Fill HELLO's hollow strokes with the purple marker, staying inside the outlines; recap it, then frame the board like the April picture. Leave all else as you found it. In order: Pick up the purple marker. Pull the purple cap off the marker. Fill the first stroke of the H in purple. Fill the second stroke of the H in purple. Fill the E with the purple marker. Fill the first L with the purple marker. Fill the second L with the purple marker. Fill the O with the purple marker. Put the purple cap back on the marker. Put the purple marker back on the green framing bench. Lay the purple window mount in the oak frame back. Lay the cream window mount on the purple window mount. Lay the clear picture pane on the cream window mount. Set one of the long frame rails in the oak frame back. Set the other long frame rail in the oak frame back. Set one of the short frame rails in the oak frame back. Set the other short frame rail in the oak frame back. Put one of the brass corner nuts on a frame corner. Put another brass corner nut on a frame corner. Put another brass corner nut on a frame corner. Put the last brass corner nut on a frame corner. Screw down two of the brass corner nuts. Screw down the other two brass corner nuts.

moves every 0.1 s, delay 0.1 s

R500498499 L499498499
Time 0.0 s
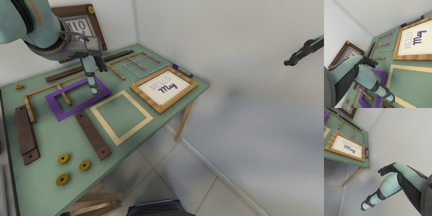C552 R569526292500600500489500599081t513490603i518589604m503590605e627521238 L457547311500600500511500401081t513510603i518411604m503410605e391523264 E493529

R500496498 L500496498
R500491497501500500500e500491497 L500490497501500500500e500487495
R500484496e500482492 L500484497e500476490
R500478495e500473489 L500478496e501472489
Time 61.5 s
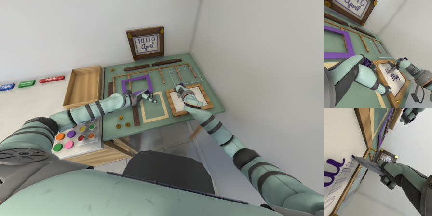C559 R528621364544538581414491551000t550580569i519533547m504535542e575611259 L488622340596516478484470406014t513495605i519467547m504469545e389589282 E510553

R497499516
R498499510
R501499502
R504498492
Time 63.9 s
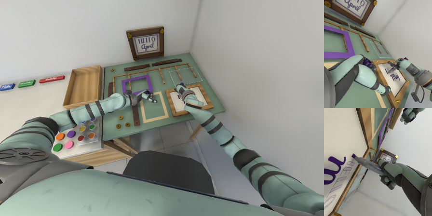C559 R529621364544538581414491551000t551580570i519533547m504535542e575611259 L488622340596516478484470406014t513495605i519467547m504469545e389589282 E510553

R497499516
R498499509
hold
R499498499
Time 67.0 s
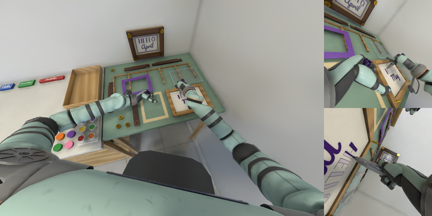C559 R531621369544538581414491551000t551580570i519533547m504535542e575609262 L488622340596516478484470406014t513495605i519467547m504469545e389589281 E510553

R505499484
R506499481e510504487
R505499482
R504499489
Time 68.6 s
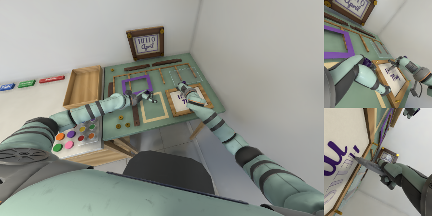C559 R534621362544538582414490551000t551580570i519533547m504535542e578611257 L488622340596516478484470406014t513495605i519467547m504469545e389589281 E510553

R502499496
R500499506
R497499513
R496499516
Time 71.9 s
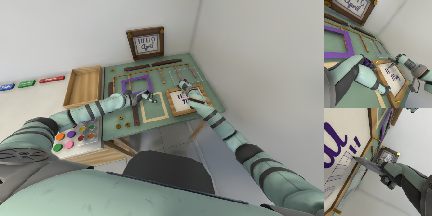C559 R535621366544537582414490551000t551579570i519533547m504535542e579609259 L488622340596516478484470406014t513495605i519467547m504469545e389589281 E510553

R504499482
R503499489
R502499498
R499499506
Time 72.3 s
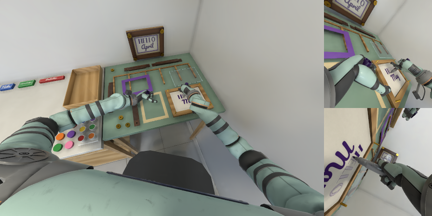C559 R536621362544537582414490551000t551579570i519533547m504535542e580611256 L488622340596516478484470406014t513495605i519467547m504469545e389589282 E510553

R497499513
R496499517
R497499516
R499499510
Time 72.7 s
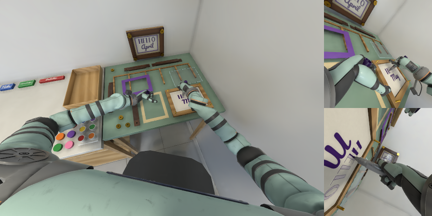C559 R535621368544538581414491551000t551579570i519533547m504535542e577609262 L488622340596516478484470406014t513495605i519467547m504469545e389589282 E510553

R501499502
R503499492
R505499484e509503490
R506499481
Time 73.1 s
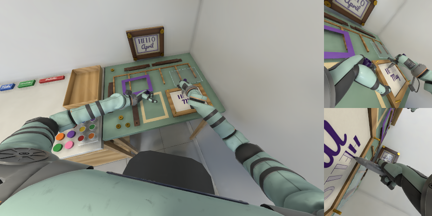C559 R535621367544538581414490551000t551579570i519533547m504535542e579609260 L488622340596516478484470406014t513495605i519467547m504469545e389589281 E510553

R505499482
R503499488
R501499496
R499499506
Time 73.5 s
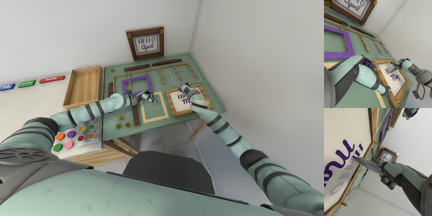C559 R537621362544538582414490551000t551579570i519533547m504535542e581610257 L488622340596516478484470406014t513495605i519467547m504469545e389589282 E510553

R497499513
R496499517
R497499516
R499499509
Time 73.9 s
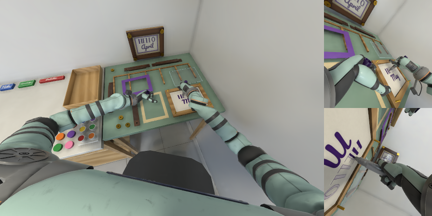C559 R535621369544538581414491551000t551579570i519533546m504535542e578608262 L488622340596516478484470406014t513495605i519467547m504469545e389589282 E510553

R501499501
R503499492
R505499485
R505499481
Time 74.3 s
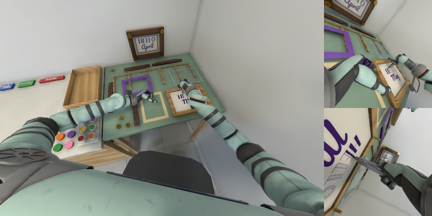C559 R536621367544538581414490551000t551579570i519533547m504535542e579609260 L488622340596516478484470406014t513495605i519467547m504469545e389589281 E510553

R505499482
R504499488
R502499496
R499499506
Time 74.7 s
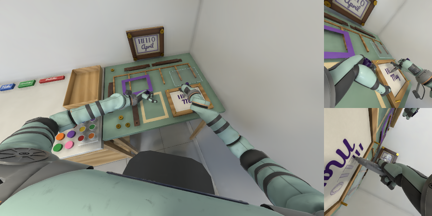C559 R537621362544538582414490551000t551579570i519533547m504535542e581610256 L488622340596516478484470406014t513495605i519467547m504469545e389589282 E510553

R497499513
R496499517
R497499516
R499499509
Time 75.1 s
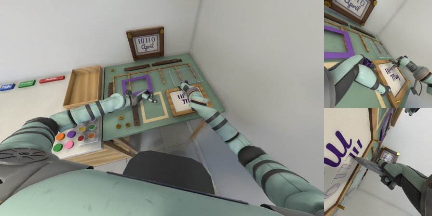C559 R536621368544538581414491551000t551579570i519533546m504535542e578608262 L488622340596516478484470406014t513495605i519467547m504469545e389589282 E510553

R501499502
R504499492
R505499484
R505499481
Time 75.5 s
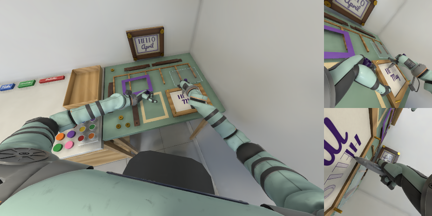C559 R536621368544538581414490551000t551579570i519533547m504535542e579609260 L488622340596516478484470406014t513495605i519467547m504469545e389589281 E510553

R505499482
R504499488
R502499496
R500499506
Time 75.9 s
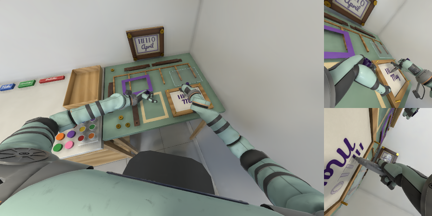C559 R537621362544538582414490551000t551579570i519533547m504535542e581610256 L488622340596516478484470406014t513495605i519467547m504469545e389589282 E510553

R497499513
R496499517
R497499516
R498499509
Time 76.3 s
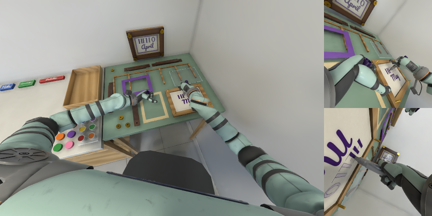C559 R536621369544538581414491551000t551579570i519533546m504535542e578608262 L488622340596516478484470406014t513495605i519467547m504469545e389589282 E510553

hold
R499499498
R497499497
hold
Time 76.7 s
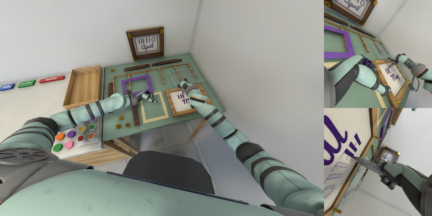C559 R535621369544538582414490551000t551579570i519533546m504535542e577608262 L488622340596516478484470406014t513495605i519467547m504469545e389589281 E510553

hold
hold
R501497498
R502496499
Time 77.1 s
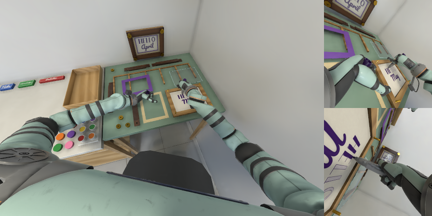C559 R534621369544538582414491551000t551579570i519533546m504535542e577608262 L488622340596516478484470406014t513495605i519467547m504469545e389589281 E510553

R506497500
R511498501
R513498501
R512498501
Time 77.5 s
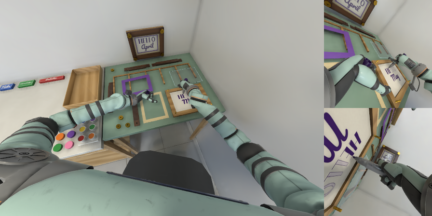C559 R538621370544537582414491551000t551579570i519533546m504535542e580607262 L488622340596516478484470406014t513495605i519467547m504469545e389589281 E510553

R508499501
R503501499
R503500492
R504499485
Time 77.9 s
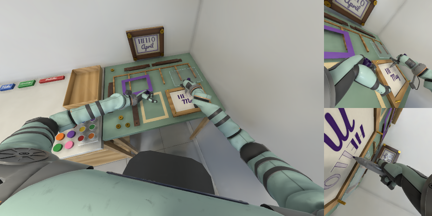C559 R540621369544537582414490551000t551579570i519533547m504535542e582607261 L488622340596516478484470406014t513495605i519467547m504469545e389589281 E510553

R505499482
R505499483
R503499489
R501499497
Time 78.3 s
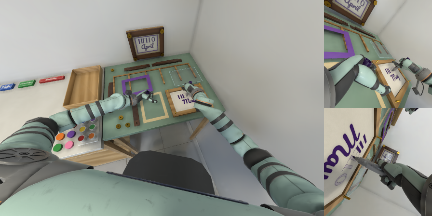C559 R542621363544538582414490551000t551579570i519533547m504535542e584609256 L488622340596516478484470406014t513495605i519467547m504469545e389589281 E510553

R499499507
R497499514
R496499516
R496499515
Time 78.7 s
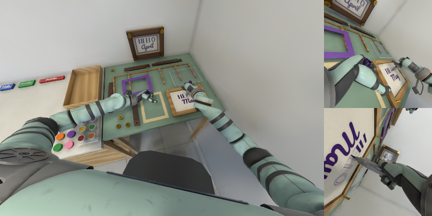C559 R541621367544538581414491551000t551579570i519533546m504535542e582608260 L488622340596516478484470406014t513495605i519467547m504469545e389589282 E510553

R498499510
R501499502
R504499492
R505499484
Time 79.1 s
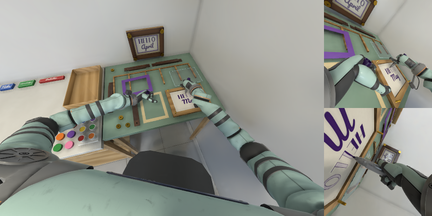C559 R540621370544538581414491551000t551579570i519533546m504535542e582607261 L488622340596516478484470406014t513495605i519467547m504469545e389589281 E510553

R505499481
R505499482
R504499488
R502499496
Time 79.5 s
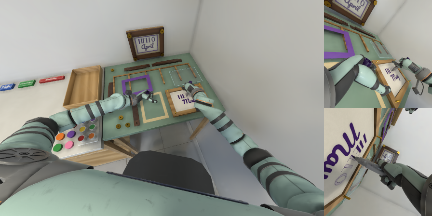C559 R542621364544538582414490551000t551579570i519533547m504535542e584609256 L488622340596516478484470406014t513495605i519467547m504469545e389589281 E510553

R499499506
R497499513
R496499517
R496499516
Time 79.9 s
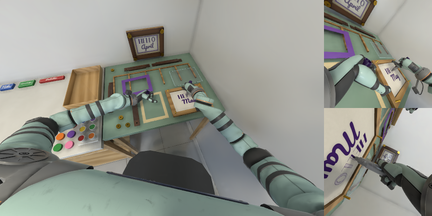C559 R541621368544538581414491551000t551579570i519533546m504535542e582608261 L488622340596516478484470406014t513495605i519467547m504469545e389589282 E510553

R499499509
hold
R503499492e506500496
R505499484e510503490
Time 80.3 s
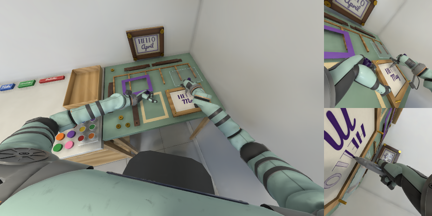C559 R541621370544538581414491551000t551579570i519533546m504535542e582607262 L488622340596516478484470406014t513495605i519467547m504469545e389589281 E510553

R506499481e509505486
R505499482
R504499488
R502499496
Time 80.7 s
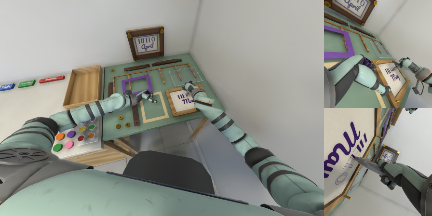C559 R542621364544538582414490551000t551579570i519533547m504535542e585608257 L488622340596516478484470406014t513495605i519467547m504469545e389589281 E510553

R499499506
R497499513
R496499516
R496499516
